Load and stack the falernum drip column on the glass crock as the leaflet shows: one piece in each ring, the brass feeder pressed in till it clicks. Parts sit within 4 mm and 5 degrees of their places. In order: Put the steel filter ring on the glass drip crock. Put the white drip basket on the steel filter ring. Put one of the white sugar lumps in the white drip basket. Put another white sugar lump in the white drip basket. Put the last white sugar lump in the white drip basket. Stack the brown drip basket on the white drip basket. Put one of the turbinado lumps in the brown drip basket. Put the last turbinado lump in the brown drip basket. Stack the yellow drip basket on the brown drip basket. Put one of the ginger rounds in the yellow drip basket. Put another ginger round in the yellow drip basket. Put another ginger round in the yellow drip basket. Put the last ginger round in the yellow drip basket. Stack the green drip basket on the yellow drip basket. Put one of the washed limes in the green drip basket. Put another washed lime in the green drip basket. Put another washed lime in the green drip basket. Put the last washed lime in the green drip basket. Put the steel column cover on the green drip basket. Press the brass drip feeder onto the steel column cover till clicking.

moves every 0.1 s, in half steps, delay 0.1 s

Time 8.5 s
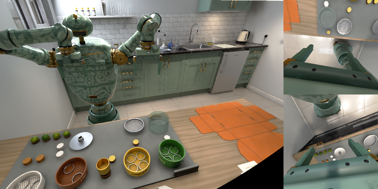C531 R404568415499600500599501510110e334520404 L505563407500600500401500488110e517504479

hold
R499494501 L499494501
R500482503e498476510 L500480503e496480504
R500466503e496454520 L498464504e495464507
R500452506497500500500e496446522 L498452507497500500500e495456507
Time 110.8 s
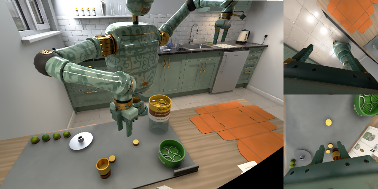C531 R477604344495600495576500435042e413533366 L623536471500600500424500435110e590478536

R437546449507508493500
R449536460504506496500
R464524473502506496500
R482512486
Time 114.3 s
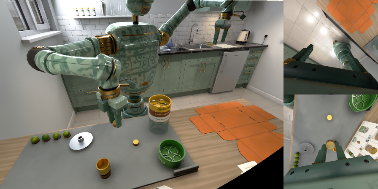C531 R474586344500600499577499436029e407530369 L623536471500600501424500435110e590478536

R580488573503492500500
R579488571500492500500
R579490574501492499500
R578490573501492499500
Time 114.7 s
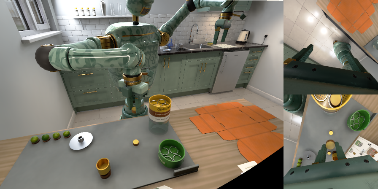C531 R492582359499600499581500441029e421528364 L623536471500600501424501435110e589478536

R578490573501490499500
R579490574501490499500
R578492573501492499500
R572496570500492500500
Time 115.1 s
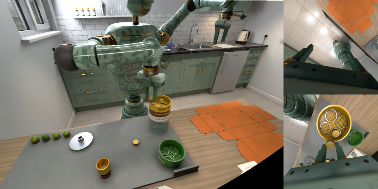C531 R510580375500600500585500447029e439527360 L623536471500600501424501435110e589478536

R556506555500494500500
R537514534501496499500
R516510515
hold
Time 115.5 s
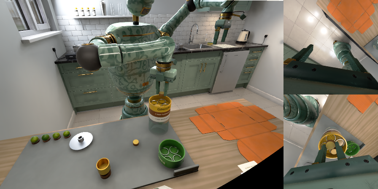C531 R523581387499600500587501451029e456527361 L623536471500600501424500435110e589478536

R500500500
hold
hold
hold
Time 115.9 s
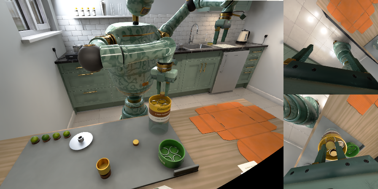C531 R523582387500600500587500451029e456528361 L623536471500600500424500435110e589478536

hold
R499498501
hold
R499498501
R497498500
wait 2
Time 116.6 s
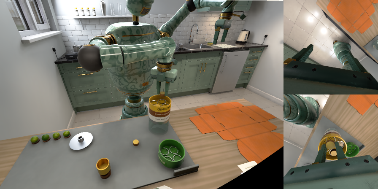C531 R523582387500600500587500451029e456528361 L623536471500600500424500435110e589478536

hold
R500516500
R499534499
R499536499
R500532500
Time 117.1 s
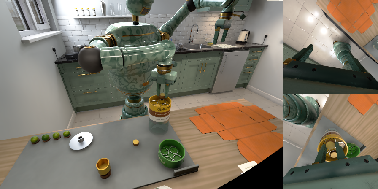C531 R523585387500600500587500451029e456530361 L623536471500600500424500435110e589478536

R500524500
R499516501
R499508501
R500502500499500499505
